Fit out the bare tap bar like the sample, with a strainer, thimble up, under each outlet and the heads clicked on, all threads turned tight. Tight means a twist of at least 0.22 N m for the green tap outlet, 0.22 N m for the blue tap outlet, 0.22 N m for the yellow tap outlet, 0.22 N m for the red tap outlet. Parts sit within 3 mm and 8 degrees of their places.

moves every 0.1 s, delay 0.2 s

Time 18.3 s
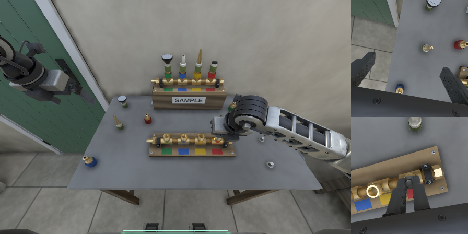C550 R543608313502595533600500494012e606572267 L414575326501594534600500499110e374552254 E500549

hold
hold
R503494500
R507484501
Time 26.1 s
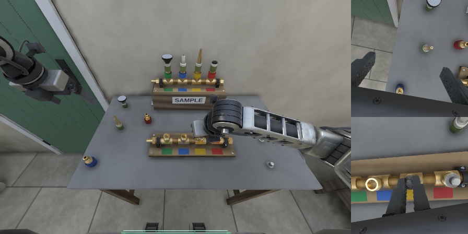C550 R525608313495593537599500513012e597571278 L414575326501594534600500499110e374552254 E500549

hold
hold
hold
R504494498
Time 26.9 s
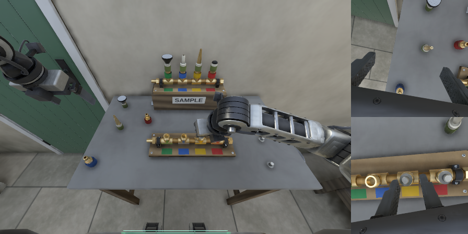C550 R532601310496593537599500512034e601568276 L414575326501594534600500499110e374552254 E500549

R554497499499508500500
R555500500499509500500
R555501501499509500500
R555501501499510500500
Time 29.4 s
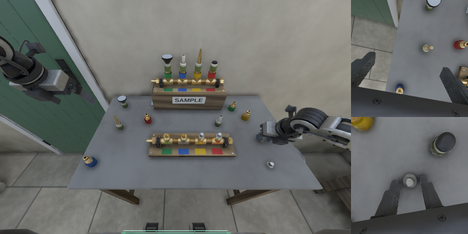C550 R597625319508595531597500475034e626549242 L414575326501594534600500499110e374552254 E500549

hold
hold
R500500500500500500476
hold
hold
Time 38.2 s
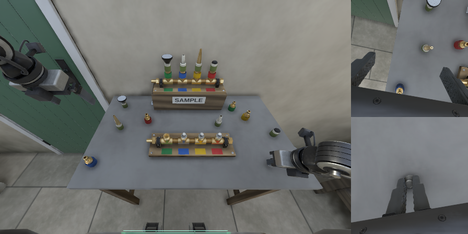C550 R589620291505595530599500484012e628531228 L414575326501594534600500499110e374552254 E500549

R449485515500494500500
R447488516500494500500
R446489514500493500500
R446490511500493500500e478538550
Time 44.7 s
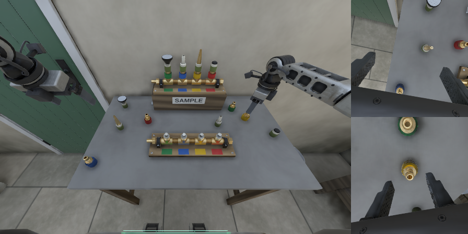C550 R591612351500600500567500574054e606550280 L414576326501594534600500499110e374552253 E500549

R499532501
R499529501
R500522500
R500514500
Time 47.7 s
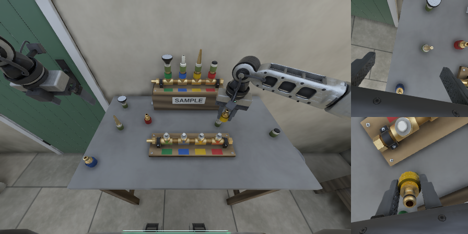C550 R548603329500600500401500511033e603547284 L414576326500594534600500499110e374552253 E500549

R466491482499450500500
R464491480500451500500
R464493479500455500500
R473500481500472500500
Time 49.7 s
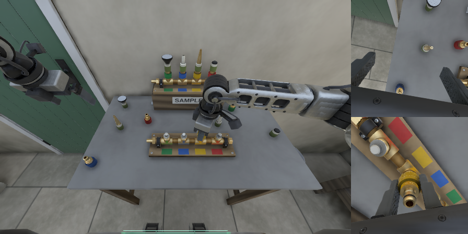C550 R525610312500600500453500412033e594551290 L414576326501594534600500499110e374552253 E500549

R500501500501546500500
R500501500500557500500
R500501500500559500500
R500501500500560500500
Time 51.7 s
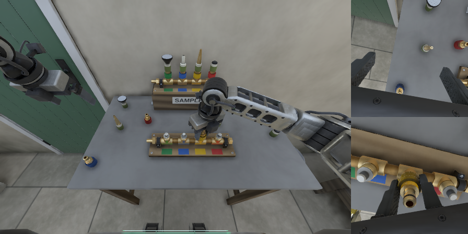C550 R525610312500600500597500523033e591567286 L414575326501594534600500499110e374552254 E500549

R500501500500558501500
R500501500500558500500e502499500
R500501500500559500500
R500501500501559500500
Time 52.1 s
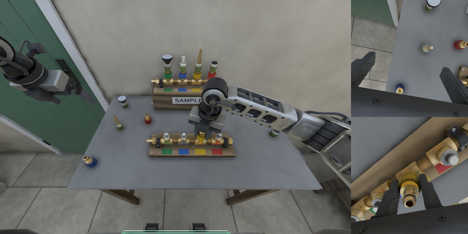C550 R525610313500600500580500440033e591568285 L414576326501594534600500499110e374552254 E500549

R500501500501555500500
R500501500501535500500
hold
hold
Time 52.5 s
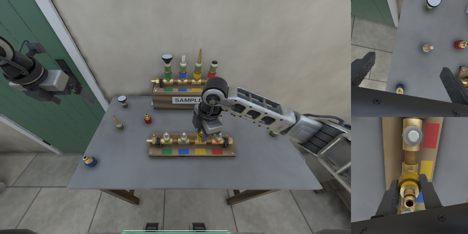C550 R525610312500600500512500401033e589571284 L414575326501594534600500499110e374552254 E500549

R500501500501500500500
hold
R500501500500500500513
hold
R500501500501499500500
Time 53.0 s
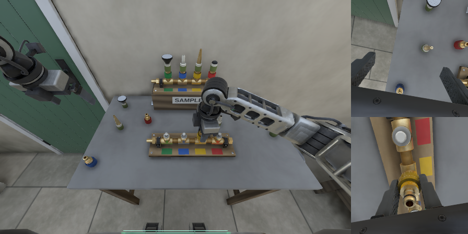C550 R525610312500600500507500400036e589571284 L414575326501594534600500499110e374552254 E500549

R500500500
R500500500500496500500
R500499500500476500500
R500499500500454500500
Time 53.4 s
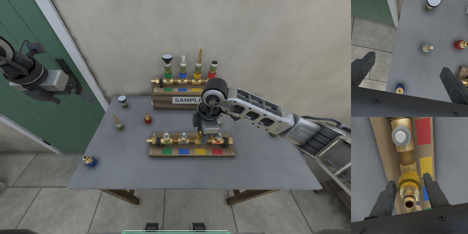C550 R525611312500600500509500400046e589571284 L414575326501594534600500499110e374552254 E500549

R500499500500443500500
R500500501500441500500
R500500501500441500500
R500500500500441500500
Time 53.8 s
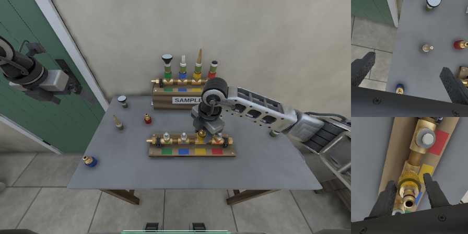C550 R525610312500600500576500435046e591566286 L414575326501594534600500499110e374552254 E500549

R500500500500442500500
R500499500500442500500
R500500500500441500500
R500500500500441500500
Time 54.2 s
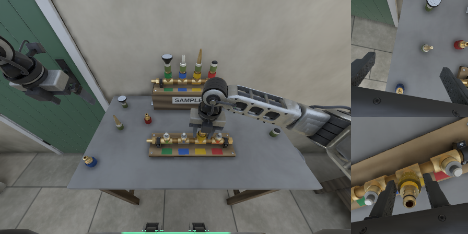C550 R525610312500600500599500517046e592562287 L414575326501594534600500499110e374552254 E500549

R500500500500441500500
R500500499500441500500
R500500500500442500500
R500500500500442500500
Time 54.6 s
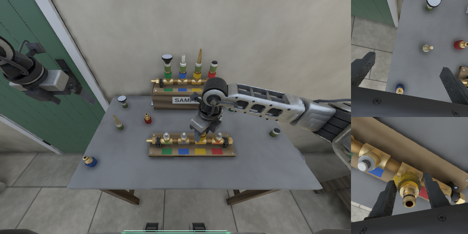C550 R525610312500600500549500587046e593558289 L414575326501594534600500499110e374552254 E500549

R500500500500441500500
R500500500500441500500
R500500500500441500500
R500500500500441500500
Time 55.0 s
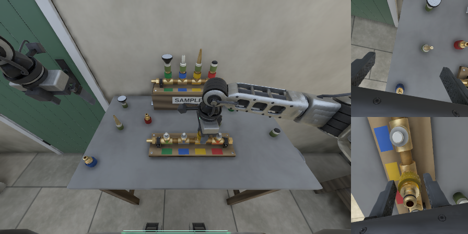C550 R525610312500600500475500597046e594554290 L414575326501594534600500499110e374552254 E500549

R500499500500442500500
R500500500500442500500e499490503
R500500500500441499500
R500500500500445499500
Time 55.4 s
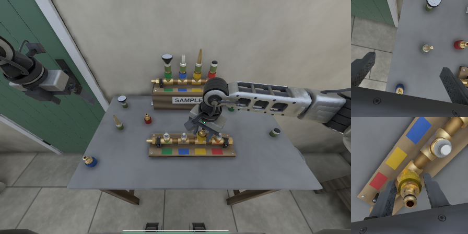C550 R525610312500600500410500543046e594550290 L414575326501594534600500499110e374552254 E500549

R500500500500466500500
R500500500500488500500
R500500500500498500500
hold
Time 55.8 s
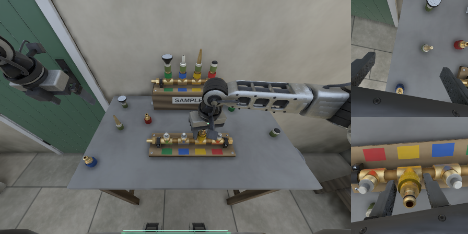C550 R525610312500600500402500481046e594549291 L414575326501594534600500499110e374552254 E500549

R500500501500500500460
R500500500500500500460
R500500500500500500462
hold
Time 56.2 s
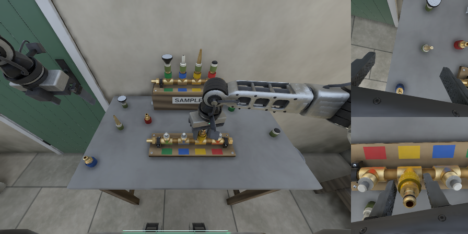C550 R525610312500600500402500480034e594549291 L414575326501594534600500499110e374552253 E500549

R500500500500504500500
R500500500500525500500
R500500500500547500500
R500500500500556500500
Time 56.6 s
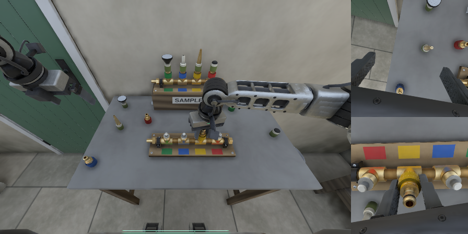C550 R525610312500600500400500495034e594549291 L414575326501594534600500499110e374552253 E500549

R500500500500558500500
R500500500500559501500
R500500500500559501500
R500500500500559500500
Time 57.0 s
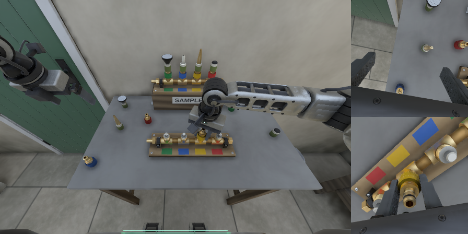C550 R525610312500600500424500565034e594553290 L414575326501594534600500499110e374552253 E500549

R500500500500559500500
R500500500500559501500
R500500500500559501500e500505498
R500500500500559500500
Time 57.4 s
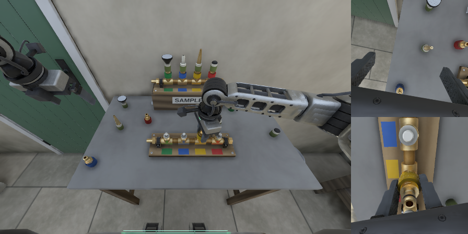C550 R525611312500600500501500600034e593556289 L414575326501594534600500499110e374552253 E500549

R500500500500559500500
R500500500500559500500
R500500500500558500500
R500500500500558500500
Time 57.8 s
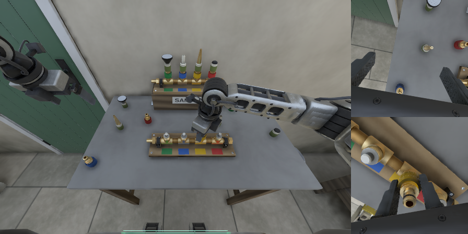C550 R525610312500600500578500562034e593559288 L414575326501594534600500499110e374552253 E500549

R500500500500559500500
R500500500500559500500
R500500500500559500500
R500500500500559500500
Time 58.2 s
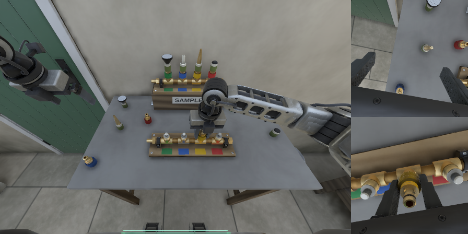C550 R525611312500600500595500469034e592564287 L414575326501594534600500499110e374552254 E500549

R500500500500559500500
R500500500500559500500
R500500500500555500500
R500500500500534500500
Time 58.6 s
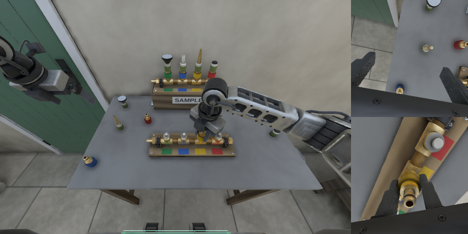C550 R525611312500600500547500412034e590569285 L414575326501594534600500499110e374552254 E500549

R500500500500512500500
hold
hold
R500500500500500500512
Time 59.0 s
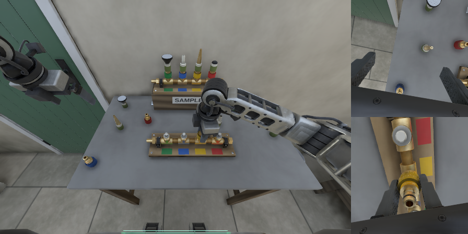C550 R525611312500600500507500400034e590571284 L414575326501594534600500499110e374552254 E500549

hold
hold
hold
R500500500500496500500
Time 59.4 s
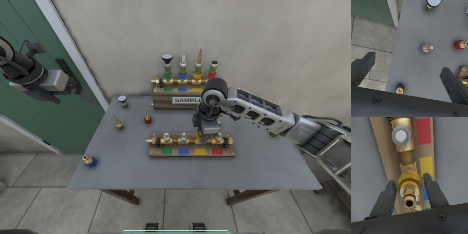C550 R525611312500600500507500400046e590571284 L414575326501594534600500499110e374552254 E500549

R500500500500476500500
R500500500500454500500
R500499500500443500500
R500500500500441500500
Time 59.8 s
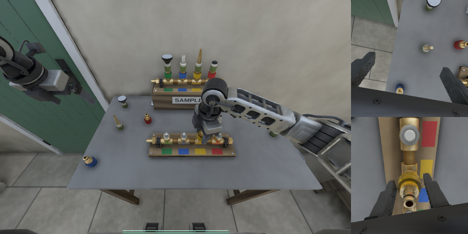C550 R525611312500600500541500409046e590568285 L414575326501594534600500499110e374552254 E500549

R500500500500441500500
R501500500500441500500
R500500500500441500500
R500500500500442500500
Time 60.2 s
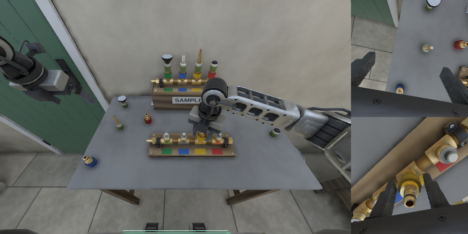C550 R525611312500600500597500474046e592564287 L414575326501594534600500499110e374552254 E500549

R500500500500442500500
R500500500500441500500
R500499500500441500500
R500500500500441501500
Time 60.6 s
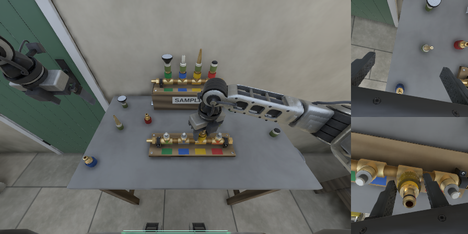C550 R525611312500600500582500558046e593559288 L414575326501594534600500499110e374552254 E500549

R500500500500441500500
R500500500500442500500
R499500500500442500500
R500500500500441500500
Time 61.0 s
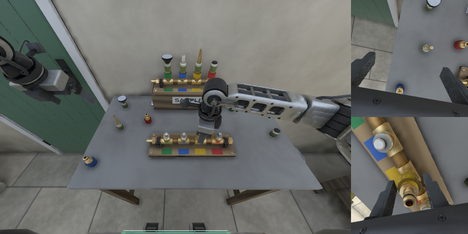C550 R525611312500600500497500600046e593556289 L414575326501594534600500499110e374552254 E500549

R500500500500441500500
R501500500500441500500
R500500500500441500500
R500500500500446500500
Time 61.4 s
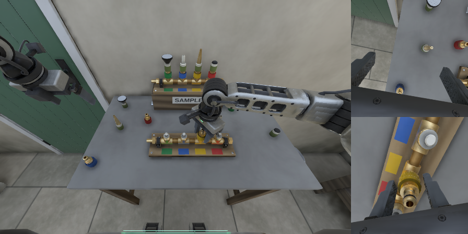C550 R525611312500600500428500569046e594552290 L414575326501594534600500499110e374552254 E500549

R500500500500466500500
R500500500
R500499500500498500500
hold
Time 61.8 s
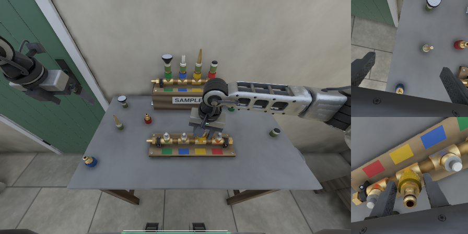C550 R525611312500600500403500524046e594551290 L414575326501594534600500499110e374552254 E500549

hold
R500500500500500500460
R500500500500500500460
R500500500500500500463
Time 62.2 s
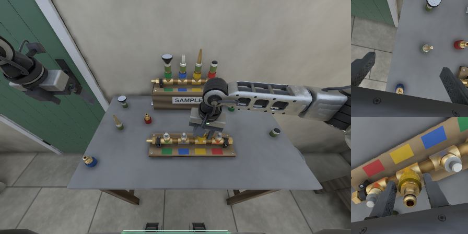C550 R525610312500600500403500524034e594551290 L414575326501594534600500499110e374552254 E500549

hold
R500500500500504500500
R500501500500525500500e500499500
R500501500500547500500
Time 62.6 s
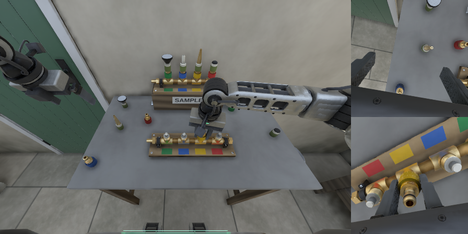C550 R525610312500600500403500526034e594551290 L414575326501594534600500499110e374552254 E500549

R500501500500557500500
R500501500500558500500
R500501500500558500500
R500501500500559500500
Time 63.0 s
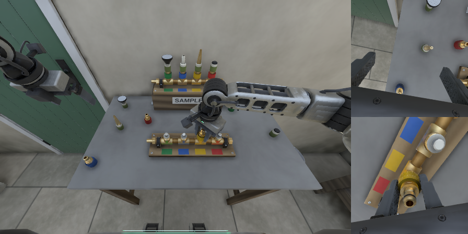C550 R525611312500600500449500586034e594553290 L414576326501594534600500499110e374552253 E500549

R500501500500559500500
R500501500500559500500
R500501500500559501500
R500501500500559501500
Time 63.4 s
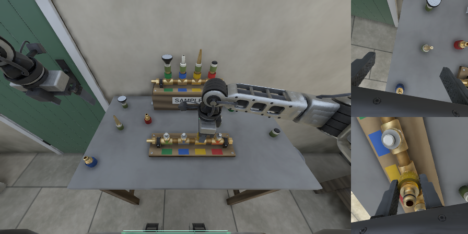C550 R525611312500600500544500590034e593557289 L414576326501594534600500499110e374552253 E500549

R500501500500559501500
R500501500500559500500
R500501500500559501500
R500501500500558501500
